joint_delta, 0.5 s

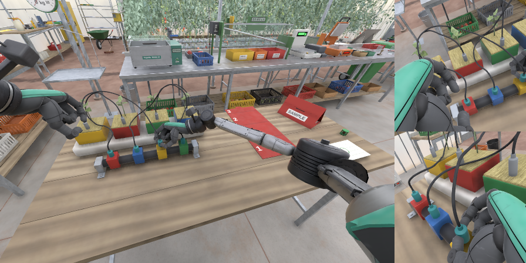R joints 62 34 -68 72 122 -44 -8, 557 -3 935, -35 71 -61, 86 50 8, 4, tips 19 33 106, 18 59 108, 6 46 63, -10 44 55, -22 42 50. L joints 107 70 -89 122 79 -63 64, 482 163 1112, 1 -34 -94, -100 -1 -1, 18, tips 17 -24 107, 17 -69 108, 6 -44 74, -10 -40 66, -21 -39 59. Torso joints 286. Base. Head -16 35. Camera 120 -24 1351, 74 -23 -64, -28 -96 2

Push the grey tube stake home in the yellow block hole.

R491492503486502498487496t502522488i504480486m500500500r500500500l500500500 L500498500497500500499500t500500500i499500500m500500500r500501499l500500500 B500500500
